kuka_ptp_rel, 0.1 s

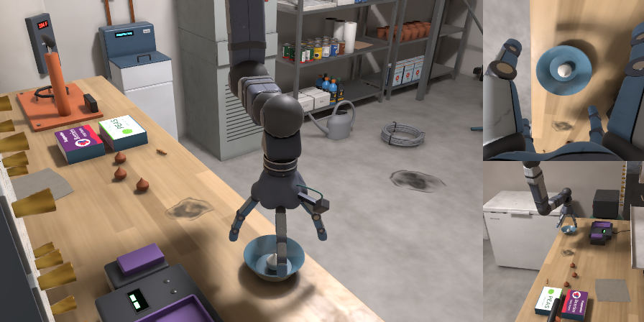R joints -158 6 97 0 -103 102, -312 125 88, 0 0 -100, 55 84 0, 150, tips 0 -87 146, 111 0 131, 0 85 147, -114 0 129. Torso joints 620. Base. Camera -813 525 616, 73 -47 -49, -54 -84 -1

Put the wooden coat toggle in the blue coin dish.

PTP_REL {A1 1.32, A2 -1.62, A3 1.97, A4 -0.01, A5 -0.37, A6 -1.80}
GRIP(141.6)
SET_thumb({thumb_x 0.0, thumb_y 3.4, thumb_z -0.2})
SET_middle({middle_x 0.0, middle_y -3.8, middle_z 0.0})
